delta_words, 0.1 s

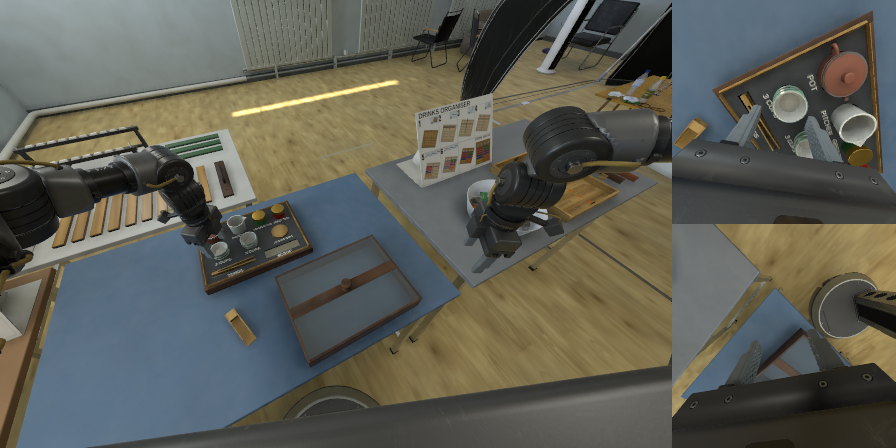R 319 472 310, 0 100 0, -11 0 -99, 64. L -367 602 430, 0 100 0, 17 0 98, 62. Base. Camera 693, 0 76 65, 100 0 0

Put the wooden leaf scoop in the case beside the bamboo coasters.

R right 0 L right 20 up 11 near 41 tipnear 1 cw 6 close 18 B500500500
